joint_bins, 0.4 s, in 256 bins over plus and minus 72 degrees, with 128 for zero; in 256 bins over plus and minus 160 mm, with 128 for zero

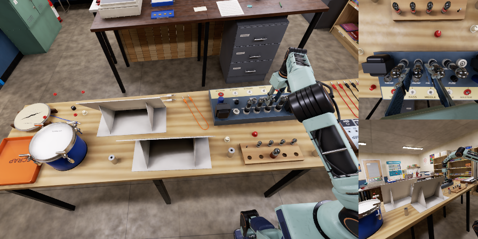R joints -33 55 -56 77 45 71 140, 622 11 151, 1 -1 -100, -25 97 -2, 42. Torso joints 392. Base. Camera -17 503 945, 57 2 -82, -5 -100 -6

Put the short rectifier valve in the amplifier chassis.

126 117 131 131 117 130 99 77 128 128 128 128
